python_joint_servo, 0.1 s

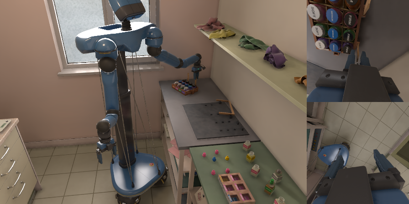R joints 45 1 116 0 -113 -45, 336 -470 972, 5 -5 -100, 0 -100 5, 94. L joints 91 51 41 0 -92 76, 70 840 995, 0 0 -100, 22 98 0, 20. Torso joints 780. Base. Camera 1265 -988 1947, -61 61 -50, 71 70 -2
right.servo_j([0.783, 0.023, 2.022, 0.002, -1.975, -0.782])
right.gripper.move(0.094)
left.servo_j([1.587, 0.894, 0.708, 0.002, -1.600, 1.332])
left.gripper.move(0.020)
torso.move(0.780)
base.move(0.000, 0.000, 0.000)

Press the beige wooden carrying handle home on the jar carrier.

left.servo_j([1.587, 0.889, 0.753, 0.002, -1.641, 1.332])
